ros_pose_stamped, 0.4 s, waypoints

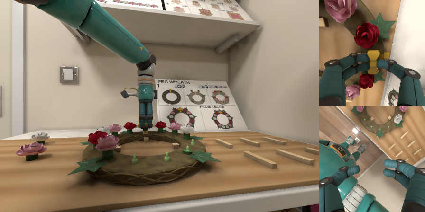R 300 -143 1169, -1 1 -100, 70 -71 -1, 49, tips 0 -33 130, 12 32 131, -12 32 131. L 606 -35 905, 0 0 -100, 100 -2 0, 14, tips 0 18 130, 12 -13 131, -12 -13 131. Base. Head -9 0. Camera 184 -15 981, 99 -16 0, -16 -99 0
right_pose: {position: {x: 0.2997, y: -0.1431, z: 1.1686}, orientation: {x: -0.925, y: -0.381, z: 0.003, w: 0.004}}
right_gripper: {position: 0.0485}
right_thumb: {thumb_x: 0.0000, thumb_y: -0.0334, thumb_z: 0.1300}
right_index: {index_x: 0.0115, index_y: 0.0322, index_z: 0.1312}
right_middle: {middle_x: -0.0115, middle_y: 0.0322, middle_z: 0.1314}
left_pose: {position: {x: 0.6056, y: -0.0353, z: 0.9048}, orientation: {x: -0.715, y: -0.699, z: 0.001, w: 0.002}}
left_gripper: {position: 0.0138}
left_thumb: {thumb_x: 0.0000, thumb_y: 0.0179, thumb_z: 0.1299}
left_index: {index_x: 0.0115, index_y: -0.0132, index_z: 0.1307}
left_middle: {middle_x: -0.0115, middle_y: -0.0129, middle_z: 0.1308}
base: {forward: 0.0000, left: 0.0000, turn_left: 0.000}
head: {pan: -0.164, tilt: -0.001}

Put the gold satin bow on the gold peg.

right_gripper: {position: 0.0492}
right_thumb: {thumb_x: 0.0000, thumb_y: -0.0336, thumb_z: 0.1298}
right_index: {index_x: 0.0115, index_y: 0.0324, index_z: 0.1312}
right_middle: {middle_x: -0.0115, middle_y: 0.0329, middle_z: 0.1315}
left_pose: {position: {x: 0.6056, y: -0.0354, z: 0.9048}, orientation: {x: -0.715, y: -0.699, z: 0.001, w: 0.002}}
left_gripper: {position: 0.0254}
left_thumb: {thumb_x: 0.0000, thumb_y: 0.0247, thumb_z: 0.1300}
left_index: {index_x: 0.0115, index_y: -0.0210, index_z: 0.1308}
left_middle: {middle_x: -0.0115, middle_y: -0.0207, middle_z: 0.1309}
base: {forward: 0.0000, left: 0.0001, turn_left: 0.000}
